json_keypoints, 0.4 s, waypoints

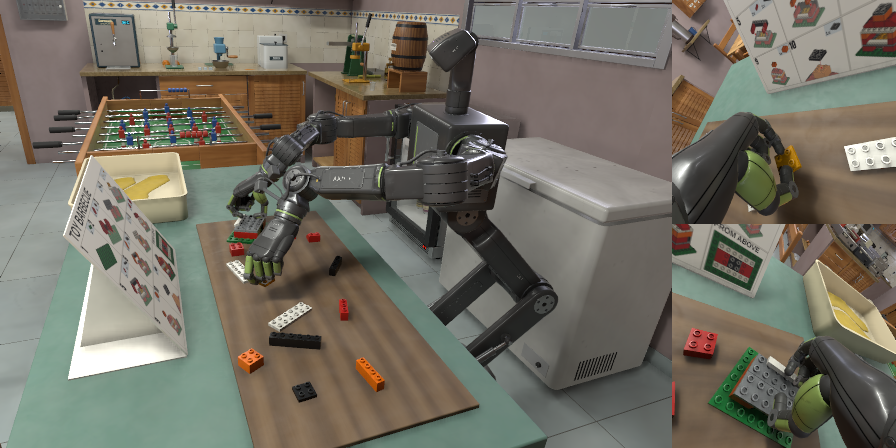R 598 32 50, 0 -1 -100, 97 -25 1, 14, tips 17 27 106, 17 67 108, 6 44 74, -10 40 66, -22 39 60. L 571 356 49, 0 -1 -100, -71 -71 1, 8, tips 17 -31 107, 18 -62 107, 6 -45 63, -10 -43 56, -22 -42 51. Base. Camera 606 1222 581, -19 -89 -42, -98 19 4
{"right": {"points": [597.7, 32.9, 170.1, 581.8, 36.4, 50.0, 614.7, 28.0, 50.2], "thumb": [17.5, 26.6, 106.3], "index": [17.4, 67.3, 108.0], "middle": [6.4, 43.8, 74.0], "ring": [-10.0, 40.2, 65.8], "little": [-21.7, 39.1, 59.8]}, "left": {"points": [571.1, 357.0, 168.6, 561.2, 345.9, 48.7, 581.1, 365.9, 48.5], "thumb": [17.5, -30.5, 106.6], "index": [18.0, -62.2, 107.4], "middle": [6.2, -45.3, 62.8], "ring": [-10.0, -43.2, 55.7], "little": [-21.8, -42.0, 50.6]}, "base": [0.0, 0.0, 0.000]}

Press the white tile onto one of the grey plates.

{"right": {"points": [596.1, 34.4, 166.9, 580.9, 37.5, 46.7, 613.7, 29.1, 47.1], "thumb": [17.7, 27.2, 106.0], "index": [17.5, 66.9, 107.9], "middle": [6.3, 43.4, 73.6], "ring": [-10.0, 40.2, 65.1], "little": [-21.4, 39.1, 59.8]}, "left": {"points": [571.1, 357.0, 168.6, 564.0, 348.8, 48.7, 578.2, 362.9, 48.6], "thumb": [18.2, -34.5, 103.9], "index": [19.0, -57.1, 104.6], "middle": [6.3, -45.4, 62.7], "ring": [-10.1, -43.5, 55.6], "little": [-21.4, -42.0, 50.6]}, "base": [-0.1, 0.1, 0.000]}
